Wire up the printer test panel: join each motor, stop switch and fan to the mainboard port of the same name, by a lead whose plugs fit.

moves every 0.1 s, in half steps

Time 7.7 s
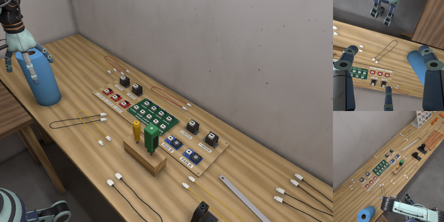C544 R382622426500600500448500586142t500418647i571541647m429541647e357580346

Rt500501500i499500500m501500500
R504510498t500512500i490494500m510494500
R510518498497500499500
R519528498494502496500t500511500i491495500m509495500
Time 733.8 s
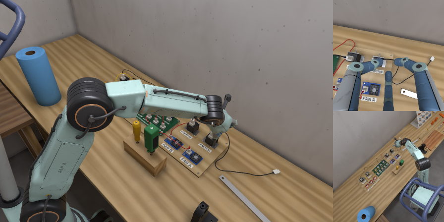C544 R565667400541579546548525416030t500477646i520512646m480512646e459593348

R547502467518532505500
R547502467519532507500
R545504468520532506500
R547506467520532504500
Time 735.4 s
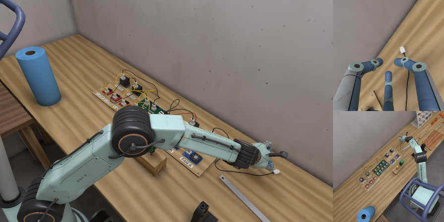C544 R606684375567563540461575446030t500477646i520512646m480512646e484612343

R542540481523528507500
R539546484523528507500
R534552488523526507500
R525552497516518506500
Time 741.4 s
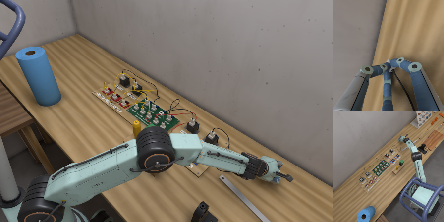C544 R622703374573561531444580477005t500498644i514504645m485505645e497631345

R500494500i479493488
hold
hold
R495478503497496497500t500507495
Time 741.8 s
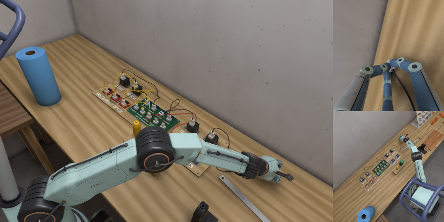C544 R622702374573561531444580477005t500498644i514504645m485505645e496631345

R490456507490492493500m521493488
R485438509482486491500
R482428513475480489500t500507496m521494488
R478424515472476487500i478493487
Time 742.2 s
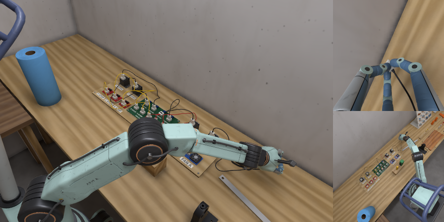C544 R619688376574559531454579459005t500498643i514504645m486505644e492623346

R475426518474476486500t500506497
R473428522474476488500
R469432523474478488500
R465434525473476488500
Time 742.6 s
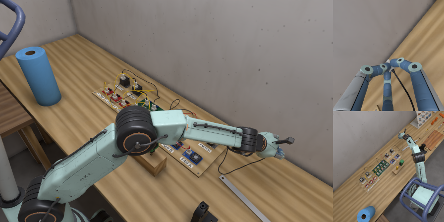C544 R612673381575558533471572437005t500498643i514504645m486505645e484613347

R462438528473476488500
R460440532474476488500
R457442535474476488500m522494488
R455446536474476488500t500505497
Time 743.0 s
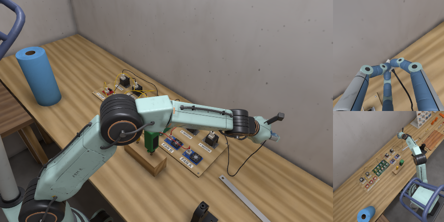C544 R603660388574558535491560420005t500498643i514504645m486505645e475605348

R455450536474476488500
R455450536474476488500i477494486m522494487
R457448535474476488500
R455450536474474488500
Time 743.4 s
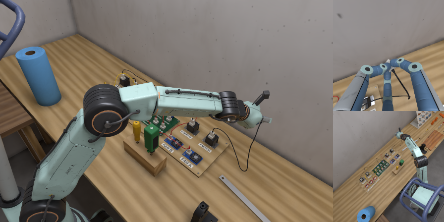C544 R594648396573557537512543411005t500498643i514504645m486505645e466598349

R453452537476474487500
R450458541476476487500
R450464543476476487500t500504498
R448472544474474488500
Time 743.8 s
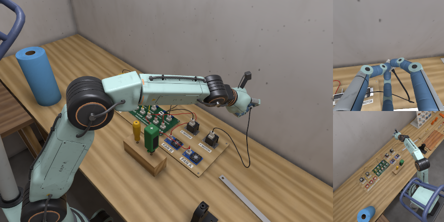C544 R583640405572557540532524409005t500498644i514504645m486505645e458593349

R448476544475474489500m523494487
R447482547475472489500
R446490549476472491500i476494486
R446494549476472491500
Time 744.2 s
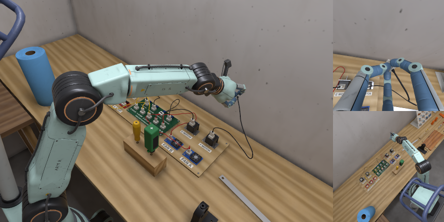C544 R571637415568559544552504415005t500498644i514504645m486505645e451590350

R445500548476472491500
R445504548478472490500t500504498
R447506547478472490500m523494486
R447506547478472490500
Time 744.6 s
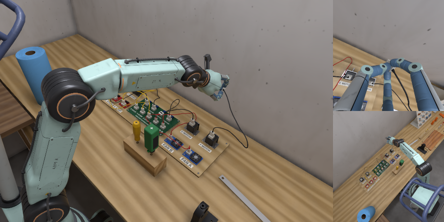C544 R559637425563562547568486428005t500498644i514504645m486505645e446588350

R448506549478472490500i476494485
R448506549477472489500
R447506547479472488500
R446504545480470490500
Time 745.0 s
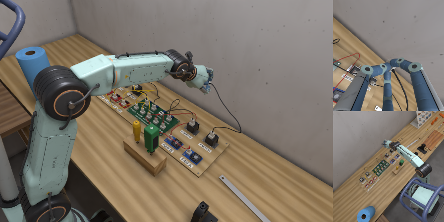C544 R547639436558564550579468448005t500498644i514504645m486505644e443587351

R449504546480470490500
R449508546479472488500m524494486
R448510544481472487500i475494485
R445514543481470487500
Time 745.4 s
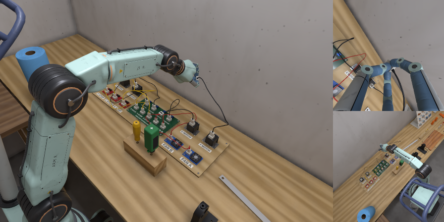C544 R535641446554567552584454472005t500498644i514504645m486505644e441587352

R445520539480470490500
R447528533478472490500i476495485m523495486
R449534528478472490500
R450540521476472491500
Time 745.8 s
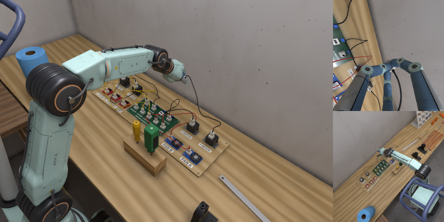C544 R523647452548571551583445499005t500498644i514505645m486505644e439587353

R450546516474472492500t500503498
R454550510474474492500
R458554504474474492500
R461556501474474492500t500511493i480492489m519492489
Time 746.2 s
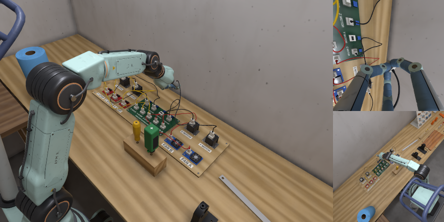C544 R513658454543578546577442526005t500498643i514505645m486505644e439587355

R462558500474474492500
R464558499474474492500
R466560498474474492500
R471560498474474492500
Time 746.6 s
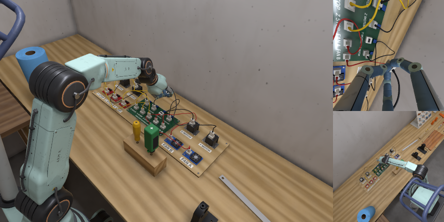C544 R506672453540583538565444551005t500499643i514505645m485505644e439588358

R473562499474474492500
R477574498480482496500
R479582497487490500500
R486568498
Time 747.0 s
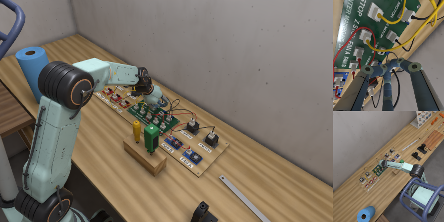C544 R501688452538587532557450566005t500499643i514505645m485505644e441591364

R495544498
R499522498500500500500
R500508500
R500502500
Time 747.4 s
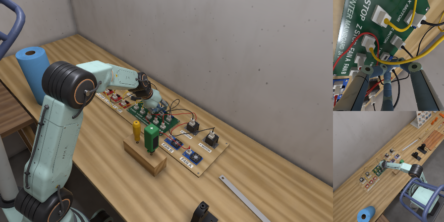C544 R500692452539587532557450566005t500499643i514505645m485505644e442592366

hold
hold
hold
hold
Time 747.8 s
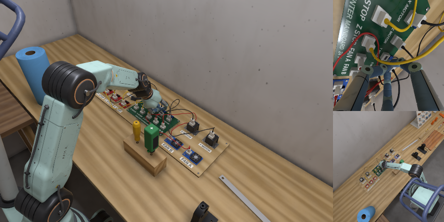C544 R500692452539587532557450566005t500499643i514505645m485505644e442592366

hold
hold
R500506500502500499500
R500510500
R499512498502500499500
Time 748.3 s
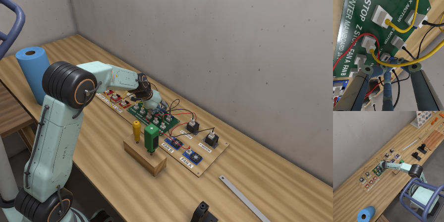C544 R500693452539586533557450565005t500499643i514505645m485505644e442593366

R499512498504500500500
R501508497
R502504499
R500504500
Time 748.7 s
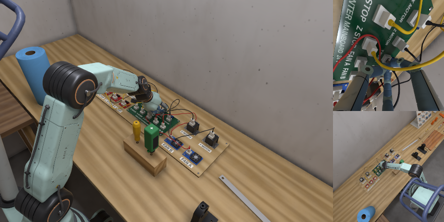C544 R501695452539585534557448564005t500499643i514505645m485505644e442593366

R498504501
R498504501
R500504500
hold
